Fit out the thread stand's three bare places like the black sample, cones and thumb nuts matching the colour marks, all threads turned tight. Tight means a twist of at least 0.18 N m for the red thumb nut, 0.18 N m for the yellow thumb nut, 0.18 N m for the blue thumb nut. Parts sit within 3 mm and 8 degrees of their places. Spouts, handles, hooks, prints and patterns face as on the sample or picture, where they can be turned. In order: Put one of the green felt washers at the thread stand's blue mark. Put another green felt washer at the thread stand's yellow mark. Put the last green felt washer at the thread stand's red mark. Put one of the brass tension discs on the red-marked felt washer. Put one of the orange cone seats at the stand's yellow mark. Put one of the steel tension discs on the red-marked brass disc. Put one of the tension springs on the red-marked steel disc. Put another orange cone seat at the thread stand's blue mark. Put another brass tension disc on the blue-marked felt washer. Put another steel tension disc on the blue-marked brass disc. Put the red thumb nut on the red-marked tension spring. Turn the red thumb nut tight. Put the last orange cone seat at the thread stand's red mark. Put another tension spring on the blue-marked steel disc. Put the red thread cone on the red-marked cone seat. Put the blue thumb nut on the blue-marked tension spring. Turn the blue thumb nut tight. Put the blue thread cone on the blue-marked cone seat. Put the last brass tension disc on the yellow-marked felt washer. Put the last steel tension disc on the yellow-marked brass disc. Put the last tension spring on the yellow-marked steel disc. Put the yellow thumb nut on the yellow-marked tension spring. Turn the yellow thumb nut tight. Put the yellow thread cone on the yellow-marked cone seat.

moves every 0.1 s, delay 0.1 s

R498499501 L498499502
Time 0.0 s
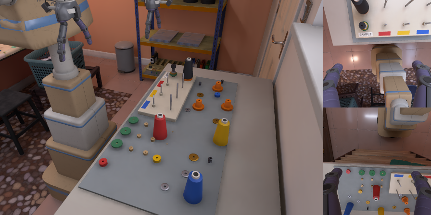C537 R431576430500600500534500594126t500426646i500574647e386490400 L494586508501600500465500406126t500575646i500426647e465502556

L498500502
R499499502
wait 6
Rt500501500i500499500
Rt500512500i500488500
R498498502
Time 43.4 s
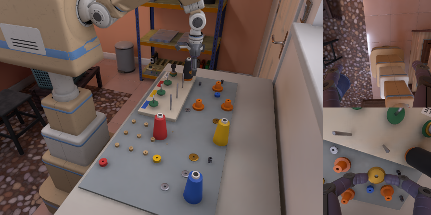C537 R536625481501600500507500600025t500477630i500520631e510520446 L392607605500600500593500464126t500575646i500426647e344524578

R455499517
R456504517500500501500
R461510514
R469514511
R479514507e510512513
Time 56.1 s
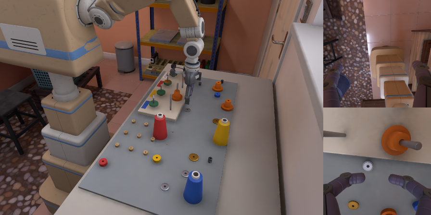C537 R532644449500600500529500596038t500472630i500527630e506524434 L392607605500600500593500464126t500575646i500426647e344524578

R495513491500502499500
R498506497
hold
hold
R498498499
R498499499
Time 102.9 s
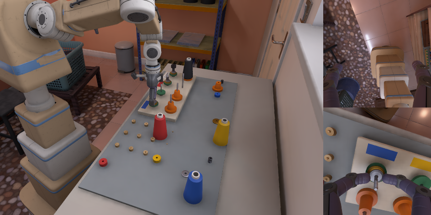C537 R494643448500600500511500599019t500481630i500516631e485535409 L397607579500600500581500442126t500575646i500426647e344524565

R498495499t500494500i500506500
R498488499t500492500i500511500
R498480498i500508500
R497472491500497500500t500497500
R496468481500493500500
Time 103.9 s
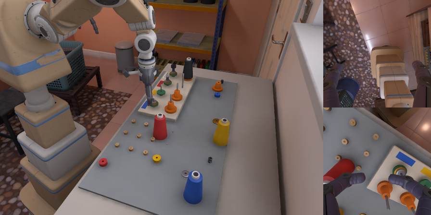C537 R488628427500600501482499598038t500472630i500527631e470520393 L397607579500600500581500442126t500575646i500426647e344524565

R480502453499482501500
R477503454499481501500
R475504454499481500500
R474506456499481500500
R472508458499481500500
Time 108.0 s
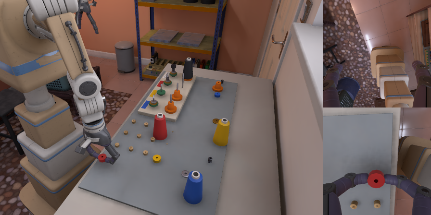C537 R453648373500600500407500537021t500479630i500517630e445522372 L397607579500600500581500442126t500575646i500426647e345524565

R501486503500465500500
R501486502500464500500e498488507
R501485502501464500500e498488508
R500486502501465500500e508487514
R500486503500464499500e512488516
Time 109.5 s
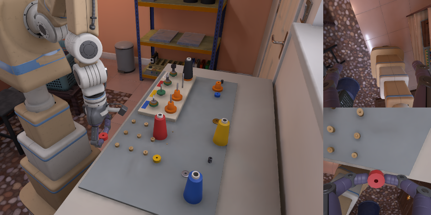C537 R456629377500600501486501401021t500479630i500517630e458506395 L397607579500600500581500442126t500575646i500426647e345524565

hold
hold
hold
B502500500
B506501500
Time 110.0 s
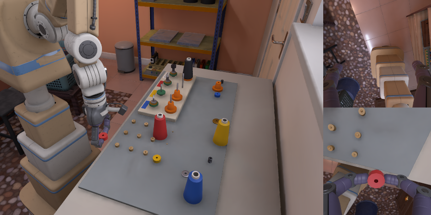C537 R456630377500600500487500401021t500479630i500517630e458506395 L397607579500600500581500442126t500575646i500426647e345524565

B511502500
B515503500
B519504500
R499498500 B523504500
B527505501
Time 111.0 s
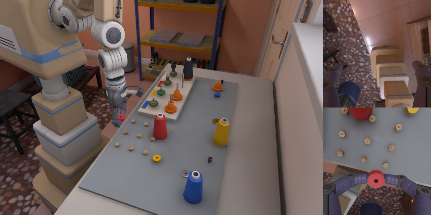C537 R467629401500600500487500401021t500479630i500517630e469506418 L408607604500600500581500442126t500575646i500426647e355524587

B545508500
B547509500
B549509501
B549509501
B550509501
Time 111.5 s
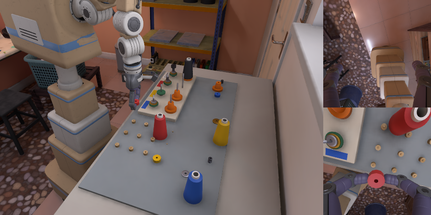C537 R479629425500600500488500401021t500479630i500517630e480506441 L419607627500600500581500442126t500575646i500426647e366524610

B551509500
B551509500
B550509501
B548509501
B548509501
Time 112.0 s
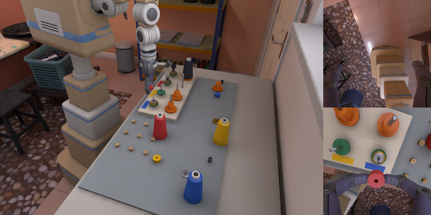C537 R491629451500600500488500401021t500479630i500517630e492506467 L431607653500600500582500442126t500575646i500426647e377524635

B546509500
B543508500
B541507501
B538507501
B535506500
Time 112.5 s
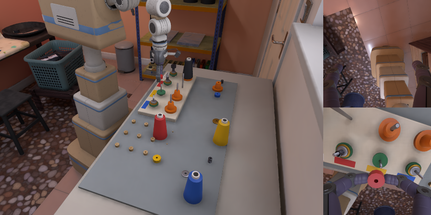C537 R502629475500600500488500401021t500479630i500517630e504506494 L442607677500600500582500442126t500575646i500426647e389524662

B532505500
B528505501
B525505501
B521504500
B517503500
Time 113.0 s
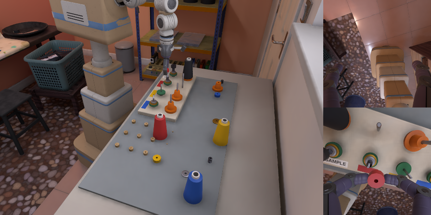C537 R508629488500600500488500401021t500479630i500517630e510506506 L448607690500600500582500442126t500575646i500426647e395524674

B513502500
B508502500
hold
hold
hold
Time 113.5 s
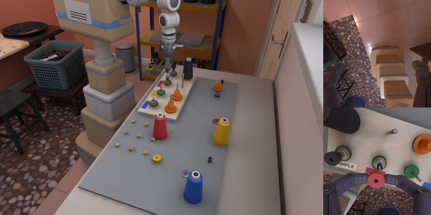C537 R510629493500600500488500401021t500479630i500517630e512506511 L449607694500600500582500442126t500575646i500426647e397524680

hold
hold
R499505499
R499510497
R500507497
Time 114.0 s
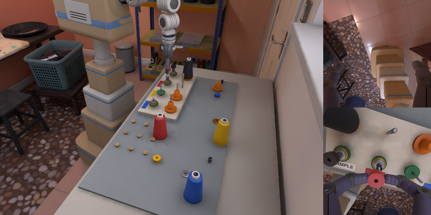C537 R510631492499600500488500401021t500479630i500517630e513507511 L449607695500600500582500442126t500575646i500426647e397524679

hold
hold
hold
hold
R497499498
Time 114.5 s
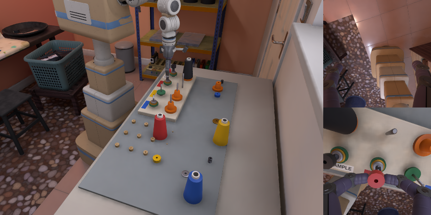C537 R510633492500600500488500401021t500479630i500517630e514509509 L449607695500600500582500442126t500575646i500426647e397524680

R496499497
R497500498
R498502499
R499504500
R499504500
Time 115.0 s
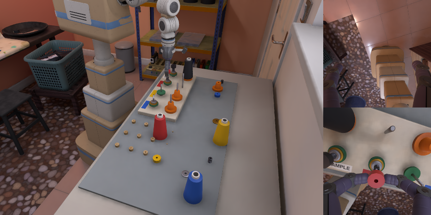C537 R510634491500600500488500401021t500479630i500517630e514510508 L449607694500600500582500442126t500575646i500426647e397524679

R499504500
R499504500
R498503500
R498502499
hold
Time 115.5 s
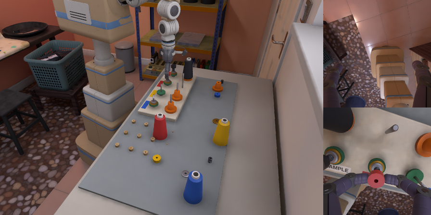C537 R510637491500600500488500401021t500479630i500517630e515512507 L449607694500600500582500442126t500575646i500426647e397524679

hold
hold
R498499500500523500500t500506498i500490495
R498499500500546500500t500510496i500484492
R498499500500554500500t500511495i500482490
R498499501500555500500t500512495i500482490
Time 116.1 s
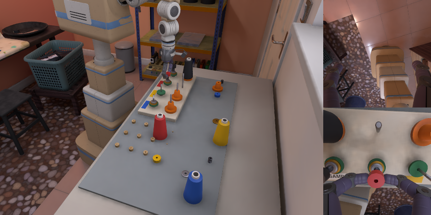C537 R510637491500600501456500410021t500479630i500517630e515512506 L449607694500600500582500442126t500575646i500426647e397524680

R498499501500554500500i500482490
R498499501500554500500
R498499501500555500500
R499499501500554500500
R499499501500554500500
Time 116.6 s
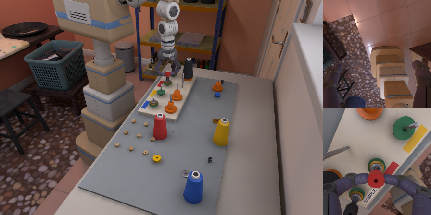C537 R510637492500600501400500492020t500480630i500516630e513512505 L449607694500600500582500442126t500575646i500426647e397524679

R499499501500555500500
R499499501500555500500
R500499500500555500500
R500499500500554500500
R500499500500554500500
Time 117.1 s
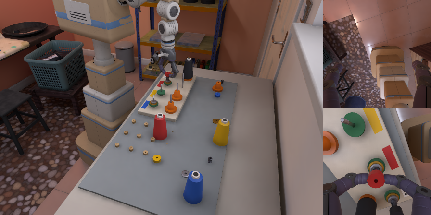C537 R510637492501600500442500582020t500480630i500516630e511511504 L449607694500600500582500442126t500575646i500426647e397524679

R500499500500554500500
R500499499500555500500
R500499499500554500500
R499499499500555500500
R499499499500554500500
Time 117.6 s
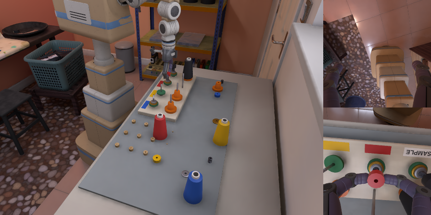C537 R510637492500600499541501591020t500480630i500516630e510511503 L449607694500600500582500442126t500575646i500426647e397524679

R499499499500554500500
R499499499500554500500
R499499499500555499500
R499499498500555499500
R498499498500554500500
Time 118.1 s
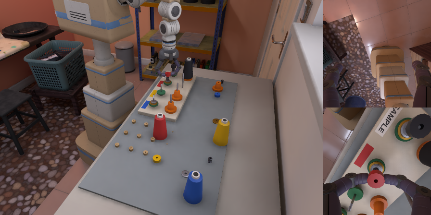C537 R511637492499600499599501512020t500480630i500516630e508511502 L449607694500600500582500442126t500575646i500426647e397524679

R498499499500554500500
R498499499500551500500
R498499499500531500500
R498499499500511500500
hold
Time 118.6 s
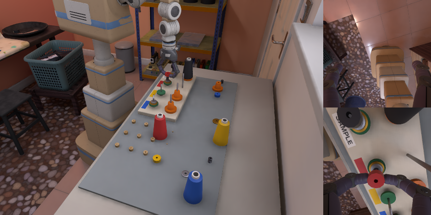C537 R510637491499600500573501431020t500480630i500516630e506511500 L449607694500600500582500442126t500575646i500426647e397524679

hold
R499499499500498499500t500509495i500486493
R499499499500495499500t500503499i500495498
R499499499500491500500t500499500i500501500
R499499500500485500500t500497500i500503500
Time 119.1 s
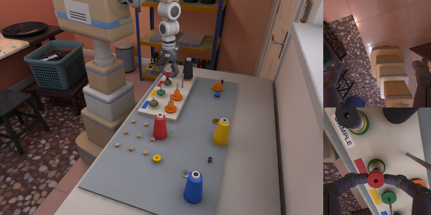C537 R510637491500600500574500432020t500479630i500516630e506511500 L449607694500600500582500442126t500575646i500426647e397524679

R499499500500470500500t500495500i500505500
R499499500500454500500t500494500i500509500
R499499500500447500500i500507500
R499498501500446500500t500499500i500504500
R499498502500446500500t500502500
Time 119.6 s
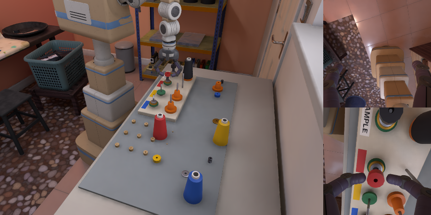C537 R511637491499600500600501490035t500472630i500524630e508511501 L449607694500600500582500442126t500575646i500426647e397524679

R498499501500446500500
R498499501501445500500
R499499501501445500500
R498499500500447500500
R498498500500446499500
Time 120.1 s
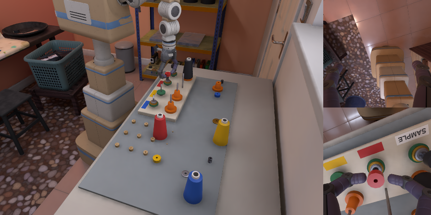C537 R511637492500600500560500580034t500474630i500525630e510511503 L449607694500600500582500442126t500575646i500426647e397524679

R498498500500445499500
R497499500500446500500
R497499500500446500500
R498499500500446500500
R498498499500446500500
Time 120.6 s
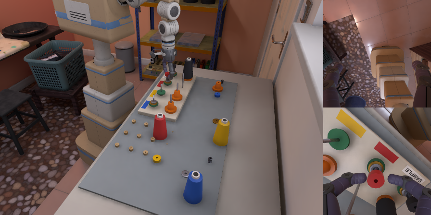C537 R510637492500600500454500589034t500474630i500525630e512512504 L449607694500600500582500442126t500575646i500426647e397524679

R498498499500445500500
R498499499500446499500
R498499499500446499500
R498499499500446500500
R498499499500447500500
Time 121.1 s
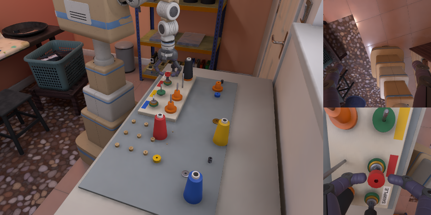C537 R510637492501600500401501515034t500474630i500525630e513512504 L449607694500600500582500442126t500575646i500426647e397524679

R498498499500446500500
R498498499500445500500
R499499499500445500500
R499499499500445500500
R499499499500445500500
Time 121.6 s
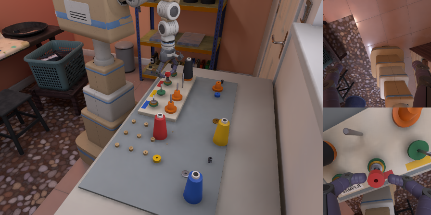C537 R510637491500600500443500418034t500474630i500525630e515513506 L449607694500600500582500442126t500575646i500426647e397524679

R499498499501446500500
R500498499501447500500
R499499499500450499500
R499499500500469499500
R499499500500489500500
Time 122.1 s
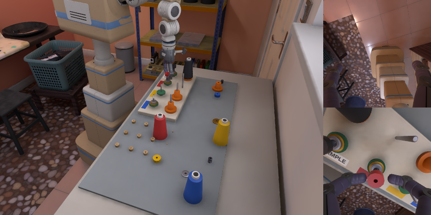C537 R510637491499600500529500404034t500474630i500525630e517513507 L449607694500600500582500442126t500575646i500426647e397524680

hold
hold
hold
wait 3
R499499501
hold
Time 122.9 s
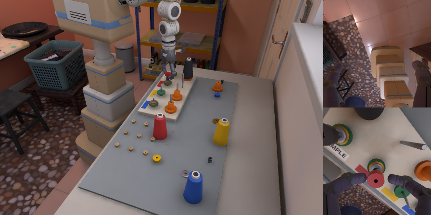C537 R510637491499600500538500408034t500474630i500525630e517513507 L449607694500600500582500442126t500575646i500426647e397524680

hold
hold
R498498499500501500500t500505500i500495500
R498498499500502500500
R498499499500502500500i500495500
R499499500500502500500t500498500i500495500
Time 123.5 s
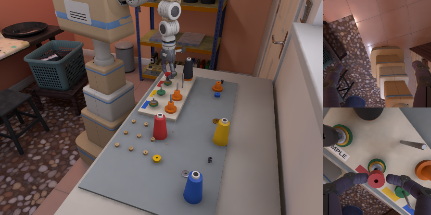C537 R510637491499600500537500407027t500478630i500522630e517513508 L449607694500600500582500442126t500575646i500426647e397524679

R499499500500504499500t500497500i500495500
R498499499500509499500i500495500
R498499500500527500500t500502499i500497499
R498499501500545500500t500508497i500491495
R497498501500553500500t500512495i500485491
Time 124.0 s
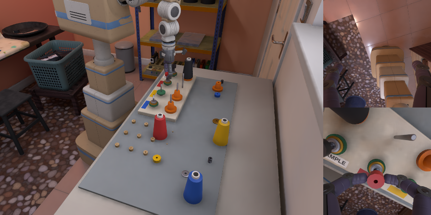C537 R510637491500600500507500400024t500477630i500517631e517513507 L449607694500600500582500442126t500575646i500426647e397524679

R496498501500554500500t500511495i500484490
R497498501500555500500t500511495i500482490
R497498501500554500500
R497498502500556500500
R498498502500556500500
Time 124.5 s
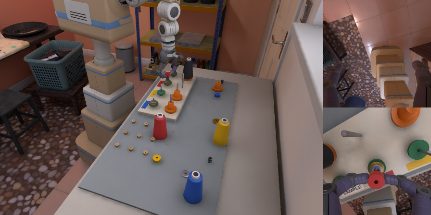C537 R510637491500600500418500442020t500480629i500517630e515513506 L449607694500600500582500442126t500575646i500426647e397524680

R498498502500554500500
R498498502500555500500
R499498502500554500500
R499498502500555500500
R500498502500554500500
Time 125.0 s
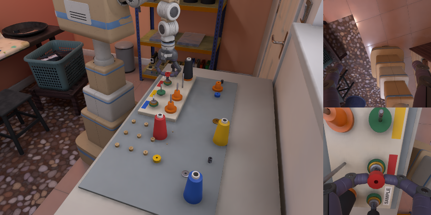C537 R510637492500600500409500541020t500480629i500516630e513512505 L449607694500600500582500442126t500575646i500426647e397524680

R500498502500555500500
R500498502500554500500
R501498501500554500500
R501498501500555499500
R501498500500554499500
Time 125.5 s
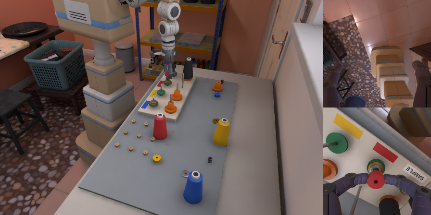C537 R510637492500600500489500599020t500480629i500516630e512512504 L449607694500600500582500442126t500575646i500426647e397524679

R501498500500554500500
R501498499500555500500
R501498499500554500500
R500498499500554500500
R500498498500554500500
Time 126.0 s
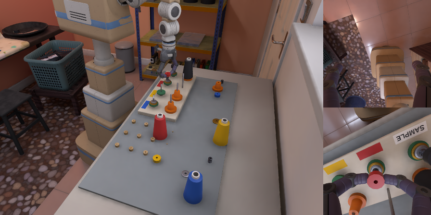C537 R510637492499600500586501551020t500479630i500516630e510512503 L449607694500600500582500442126t500575646i500426647e397524679

R500498498500554500500
R499498498499554500500
R499498498499554499500
R498498498500555499500
R498498499500552500500
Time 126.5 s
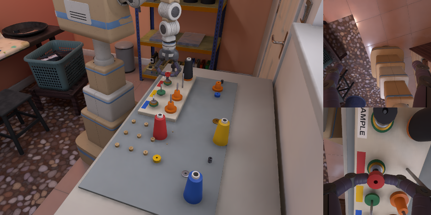C537 R511637492500600500588500453020t500480629i500516630e508511501 L449607694500600500582500442126t500575646i500426647e397524679

R498498499500532500500
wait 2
R498498499500500500500
hold
Rt500509496i500487494
R498498499500498500500t500503498i500495498
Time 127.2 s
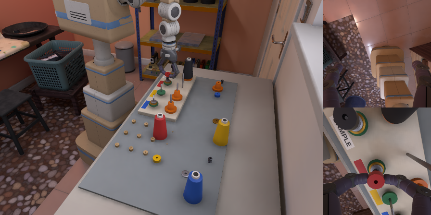C537 R511637491499600500571501430020t500480630i500516630e507511500 L449607694500600500582500442126t500575646i500426647e397524680

R498498499500495500500t500499500i500501500
R498498498500491500500t500497500i500503500
R498499499500485500500t500495500i500504500
R499499500500470500500t500494500i500508499
R500499501500454499500t500496500i500507500
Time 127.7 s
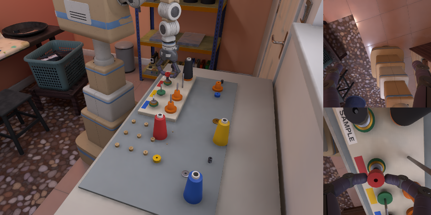C537 R510637491499600500584501446028t500475630i500520631e507511501 L449607694500600500582500442126t500575646i500426647e397524680

R499498501500448499500t500499500i500504500
R498498501500446500500t500501500
R499499501500446500500t500502500
R499499501500445500500
R498499501500445500500
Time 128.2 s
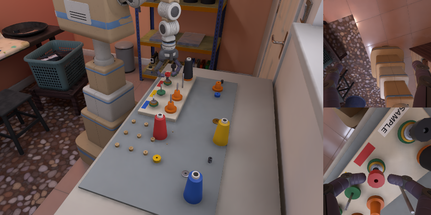C537 R511637492500600499592500540034t500474630i500525630e509511502 L449607694500600500582500442126t500575646i500426647e397524679

R498498500500445500500
R498498500500447500500
R498499500500446500500
R498499501500445500500
R498498500500445500500
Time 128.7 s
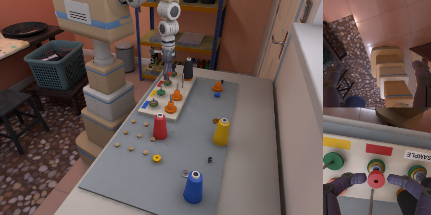C537 R510637492500600500513500599034t500474630i500525630e511512503 L449607694500600500582500442126t500575646i500426647e397524679

R498498500500446500500
R498499499500446500500
R498499500500445500500
R497499500500446500500
R497498499500447500500
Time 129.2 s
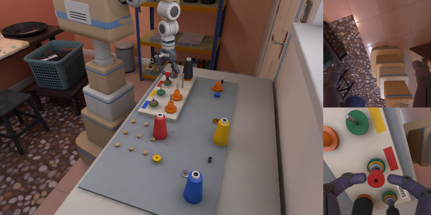C537 R510637492500600500422500562034t500474630i500525630e512512504 L449607694500600500582500442126t500575646i500426647e397524679

R498498499500446499500
R498499499500446499500
R498499498500445500500
R499499498500446500500
R499498499500446500500
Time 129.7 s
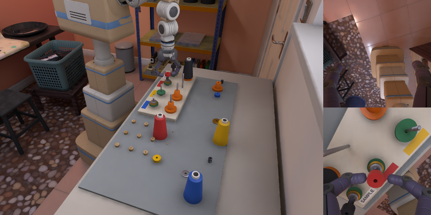C537 R510637492500600500406500465034t500474630i500525630e514512505 L449607694500600500582500442126t500575646i500426647e397524679

R498498499500447500500
R499499499500447500500
R499499499500446500500
R499498499501445500500
R499498499501446500500
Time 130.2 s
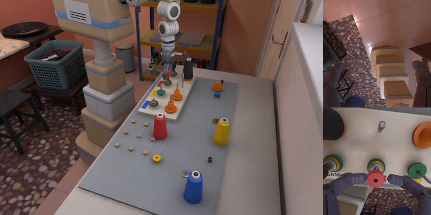C537 R510637491500600500481500402034t500474630i500525630e516513507 L449607694500600500582500442126t500575646i500426647e397524679

R499499499500450500500
R499499500500469499500
hold
R499499500500499500500
hold
